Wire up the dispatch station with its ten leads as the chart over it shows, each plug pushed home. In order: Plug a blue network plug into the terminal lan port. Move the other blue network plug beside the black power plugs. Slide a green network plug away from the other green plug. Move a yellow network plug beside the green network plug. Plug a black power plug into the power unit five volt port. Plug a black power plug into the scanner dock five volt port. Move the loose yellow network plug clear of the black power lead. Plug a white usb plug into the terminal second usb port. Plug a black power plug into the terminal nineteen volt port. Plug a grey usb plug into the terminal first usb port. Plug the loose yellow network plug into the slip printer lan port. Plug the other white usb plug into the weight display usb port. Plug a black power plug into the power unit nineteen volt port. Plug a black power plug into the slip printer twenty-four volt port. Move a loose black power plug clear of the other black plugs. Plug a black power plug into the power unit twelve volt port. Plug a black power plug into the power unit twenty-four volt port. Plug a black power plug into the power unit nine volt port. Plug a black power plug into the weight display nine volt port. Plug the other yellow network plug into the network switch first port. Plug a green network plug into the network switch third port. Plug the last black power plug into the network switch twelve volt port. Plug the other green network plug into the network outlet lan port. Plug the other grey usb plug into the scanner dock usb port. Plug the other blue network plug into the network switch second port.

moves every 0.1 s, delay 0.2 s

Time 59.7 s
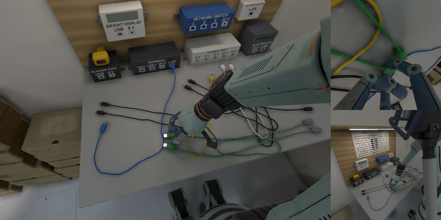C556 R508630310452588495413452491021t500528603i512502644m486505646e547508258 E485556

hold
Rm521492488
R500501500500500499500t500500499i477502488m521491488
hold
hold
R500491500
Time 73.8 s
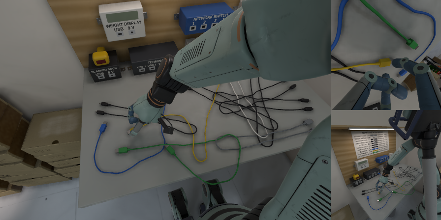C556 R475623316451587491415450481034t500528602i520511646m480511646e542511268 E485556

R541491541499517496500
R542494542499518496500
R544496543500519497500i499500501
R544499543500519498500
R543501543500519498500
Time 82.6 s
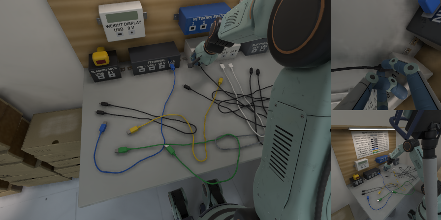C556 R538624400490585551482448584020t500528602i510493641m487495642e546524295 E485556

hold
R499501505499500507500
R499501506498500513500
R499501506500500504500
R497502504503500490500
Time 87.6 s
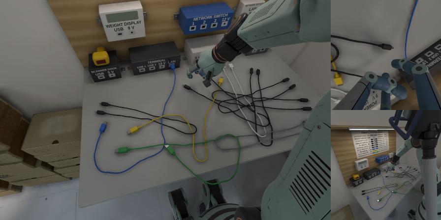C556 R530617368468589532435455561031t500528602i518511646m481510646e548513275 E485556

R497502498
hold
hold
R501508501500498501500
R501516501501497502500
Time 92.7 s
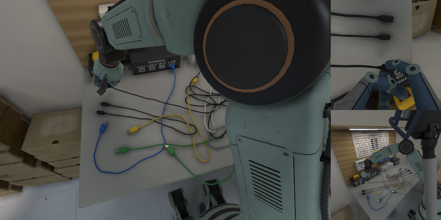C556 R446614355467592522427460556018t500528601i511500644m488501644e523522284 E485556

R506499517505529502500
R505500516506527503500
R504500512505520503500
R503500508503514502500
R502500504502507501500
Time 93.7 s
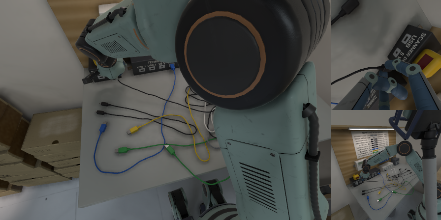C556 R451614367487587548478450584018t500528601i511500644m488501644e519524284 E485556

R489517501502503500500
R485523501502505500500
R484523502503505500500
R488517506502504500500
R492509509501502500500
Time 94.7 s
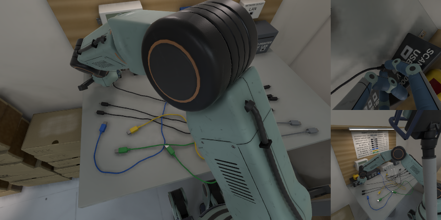C556 R443625371491585552484447583018t500528601i511499643m488501644e509532289 E485556

R500500500501501501500
R500500501502502501500
hold
R500500501
R499500502
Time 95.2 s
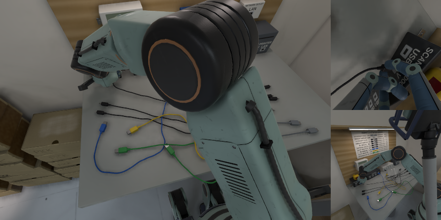C556 R443624371491584554486446583018t500528601i511499643m488501644e509532289 E485556

R499500503
R499500503
R499500503
R499501503
R499501504
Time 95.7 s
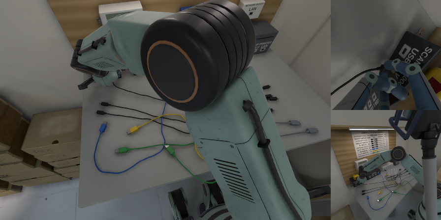C556 R443624372491584554486446583018t500528601i510499643m488501644e509532289 E485556

R499500504
R499500504
R499500505
R499500505500500501500
R500501506499500508500
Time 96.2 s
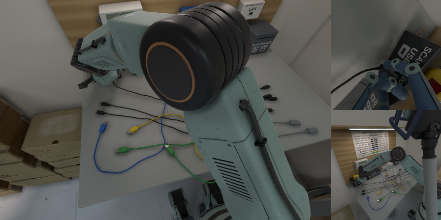C556 R442625373491584554486446583018t500528601i510497642m488499643e508533290 E485556

R500501506497500512500
R499500506499500503500
R497501506503500490500
R495501506505500483500
R495500506504500485500
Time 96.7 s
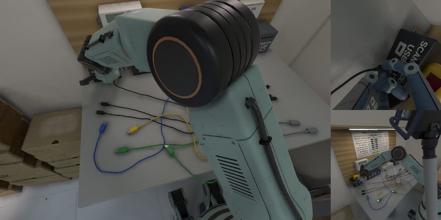C556 R442624375486584552490446584019t500528601i509493640m487498643e510533291 E485556

R498501506501500497500
R500501506499500509500
R500501506499500509500
R499501506499500504500
hold
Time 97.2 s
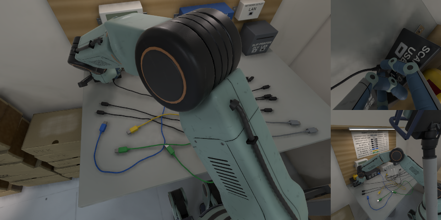C556 R442624376492584554486445582021t500528601i509491640m487496643e506535292 E485556

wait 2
R498502505
hold
R498502505499499506500
R499503506497499513500
R498502505499500507500
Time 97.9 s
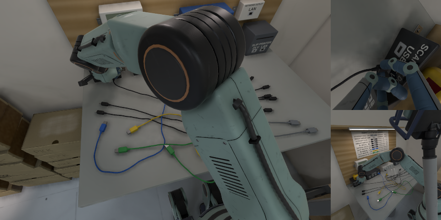C556 R442624376491584554486446583021t500528602i509491639m487495642e507535292 E485556

R497502505502500493500
R495502503504500485500
R495502502505500483500
R497501503503500492500
R500501504499500507500
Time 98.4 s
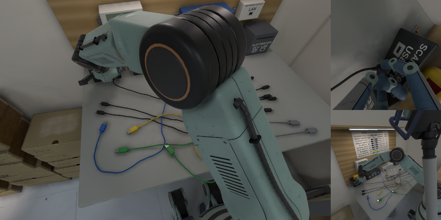C556 R442624377492584554486446583020t500528601i509492640m486496643e507535292 E485556

R501501504498500510500
hold
hold
R499501504500500501500
hold
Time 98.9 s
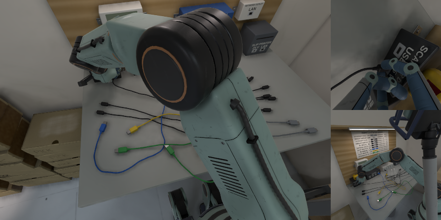C556 R441624376492584554486445582020t500528602i509493640m486496643e507535292 E485556

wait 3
R499501505
hold
R498501505
hold
R500501500
R501501495
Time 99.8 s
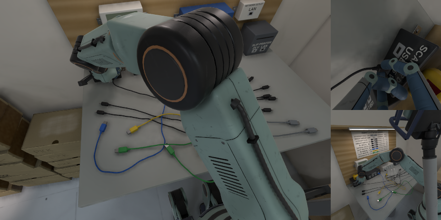C556 R441624377491584554486445583020t500528602i509492640m486496643e507535292 E485556

R501501496
hold
hold
hold
hold
Rt500500501i510506500m490506499
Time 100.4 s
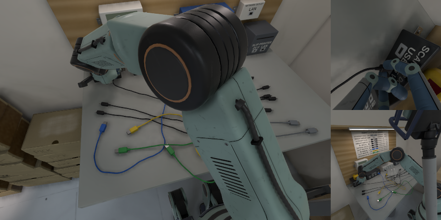C556 R442624375491584554487445582018t500528601i510497642m487500644e508534291 E485556

Ri510506499
Ri510505499m490506499
Ri511508501m492506500
Rt500500499i503507504m499504502
Ri499507505m503503503
Ri490507503
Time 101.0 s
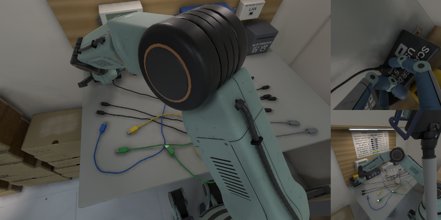C556 R442625375491584554487445582033t500528603i521503641m477506643e508534291 E485556

Ri486510502m504500501
Rt500500501i486513502
Ri494515503
Ri503515503
Ri512514502
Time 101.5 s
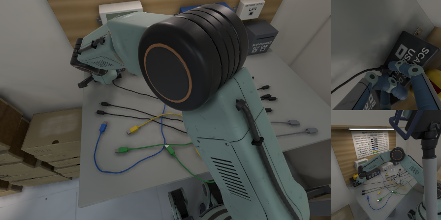C556 R442624374490583554486445582026t500528602i510509646m481509646e508534291 E485556

R502499502i511508500
R504491495i511503498
R510483488499501500500i513502498
R529483487499504500500i511499499
R546489490498507500500i501498502m500501501
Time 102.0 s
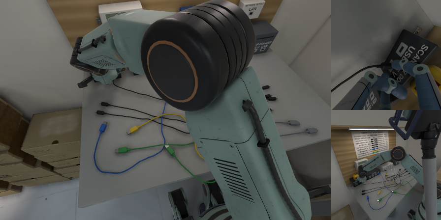C556 R443623373491583554486445582031t500528602i518512645m481509646e509533289 E485556

R557493494497509500500i495499503
R562495496497509500500i493499502m501501501
R562496498498509500500i494500501
R562497498498510500500i497500500
R562497497498510500500
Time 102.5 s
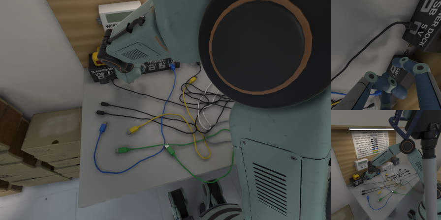C556 R470617368497585552498448585033t500528603i521511647m481510647e524521282 E485556

R562496498498509500500
R563496499498509499500
R562497500498510499500
R561497502498510499500
R561496504499510499500
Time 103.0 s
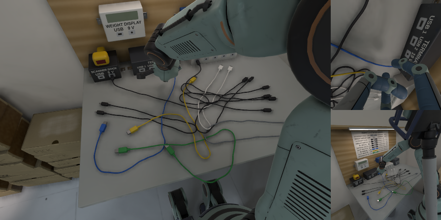C556 R505615368505587549513450586031t500528603i519511647m482510647e538514274 E485556

R561496505499510499500
R561497506499509499500
R562497509499509499500
R561496510500510499500
R562496511500510499500
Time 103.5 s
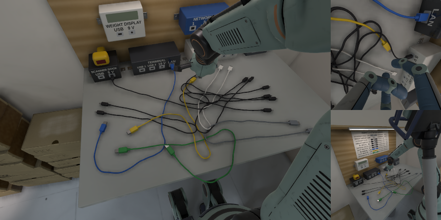C556 R538613370513588546528452583031t500528602i519511647m482510647e545511270 E485556

R561496512500510499500
R560496513500510499500
R560497513500509498500
R558497512501509498500
R555497511501509499500
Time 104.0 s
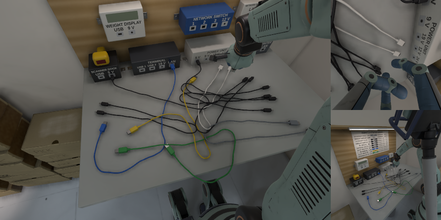C556 R572611376522588543542452577031t500528602i519511647m482510647e548512274 E485556

R543497509501507499500
R530498506501504499500
R515499503501502499500
hold
hold
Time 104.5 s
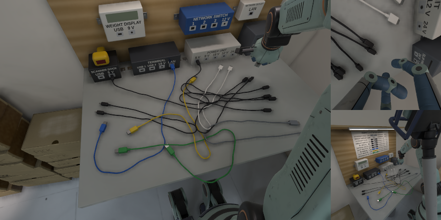C556 R595610381527587541550451571031t500528603i519511647m482510647e554515281 E485556

R500500501
R499500500
R490501499
R478503498500501500500
R464505496499502500500
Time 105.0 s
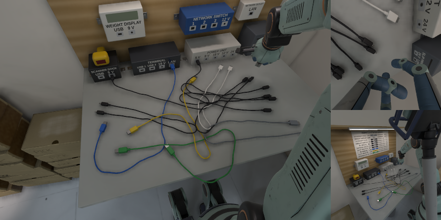C556 R594610381528587541550450571031t500528602i519511647m482510647e554515281 E485556

R454506495499503500500
R450507495
R446507495499502501500
R446507495499503501500
R446508495
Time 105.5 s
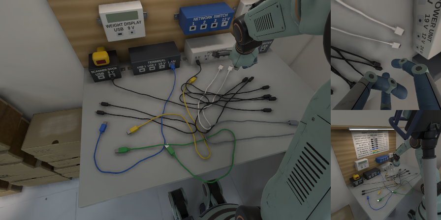C556 R572613378530587539552451569031t500528602i519511647m482510647e549514279 E485556

R445508495500502501500
R446507496499503501500
R448507496
R453507496499502501500
R463505497
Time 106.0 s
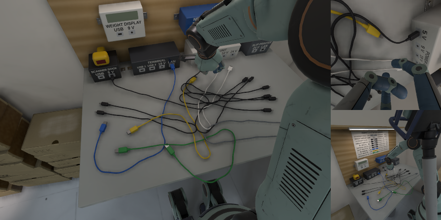C556 R545616376531588537556452567031t500528603i519511647m482510647e542515280 E485556

R476503498500501501500
R488502499
R496501500
hold
hold
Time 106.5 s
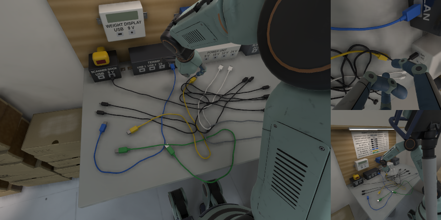C556 R528619374531588536558453566031t500528603i519511647m482510647e537518283 E485556

R508504500
R517509501
R522513501500501499500
R521515501
R514516500
R505515501
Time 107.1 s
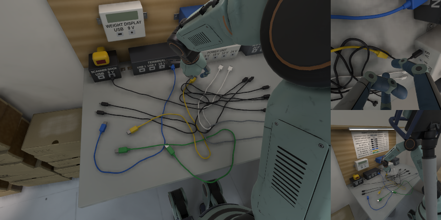C556 R532621375531588536558453566031t500528602i519511647m482510647e538518284 E485556

R497509504
R493504506
R492501507
R491501507
R492503506
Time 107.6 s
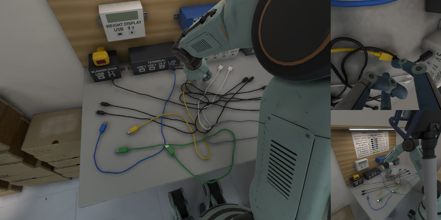C556 R536628376532588536558452566031t500528602i519511647m482510647e538520288 E485556

R492505504
R493504499i500499500
R492502494i501497500
R492501491i502495500
R492501491i503493500
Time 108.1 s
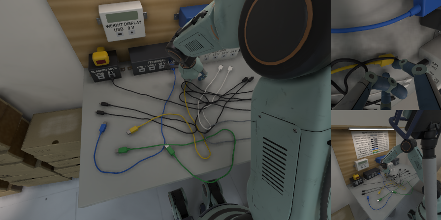C556 R532630378532588536558452566031t500528603i517513647m482510647e536522290 E485556

R493500493i503493500
R495500495
Ri500497500
R499501500500500500500i498500499
Ri497502499
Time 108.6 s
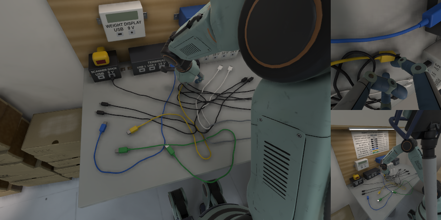C556 R528630374532588536558452566031t500528602i520508647m482510647e535521289 E485556

Ri496504499
Ri498504499
Ri500501500
Ri502499501
hold
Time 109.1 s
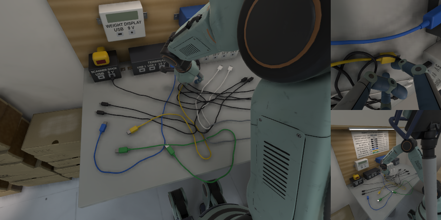C556 R528630374532588536558452566030t500528602i516512646m482510647e535521289 E485556

R504497497
R510493494i501499500
R506485497
R497476503
R491476506
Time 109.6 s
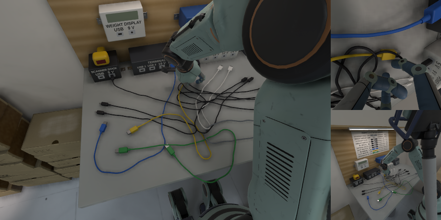C556 R530629373532588536558452566031t500528602i518511647m482510647e536520287 E485556

R489482507
R492491505
R497497502
hold
hold
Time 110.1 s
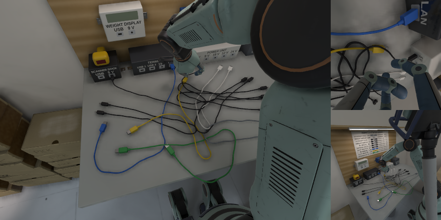C556 R526619376532588536558452566031t500528603i518510647m482510647e536519285 E485556

R501503508499506502500
R502507516497512503500
R502513519497513503500
R502516516498511502500
R502518509499507502500
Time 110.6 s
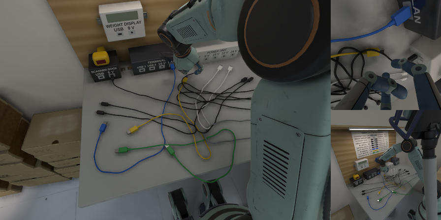C556 R527621380533590530567456560031t500528602i518510647m482510647e535521289 E485556

R501518503499503501500
R500512500
hold
hold
hold
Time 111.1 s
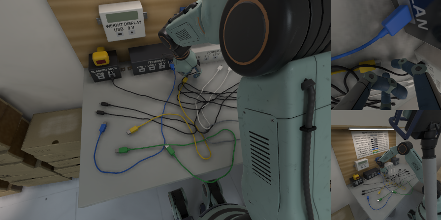C556 R528629383534591525573458554031t500528602i518510647m482510647e533528297 E485556

Ri491495500m508495500
Ri485492496m515491495
Ri485491495m516491494
Ri489494495
hold
hold
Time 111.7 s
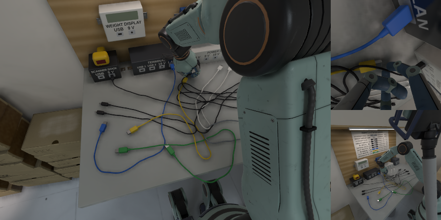C556 R528629383534591525573458554014t500528602i508504645m492504645e533528297 E485556

Ri494498497
Rt500500499
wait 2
Rt500500501
hold
R499499500
R499492500
R500485500
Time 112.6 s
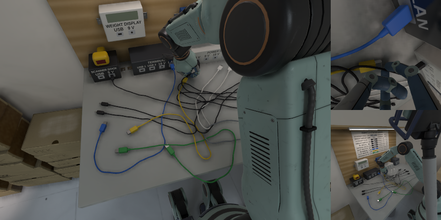C556 R528629383534591525573458554013t500528602i507502644m493502644e533528297 E485556

R500483499
R500484500t500500499
R500490500
Rt500500499
hold
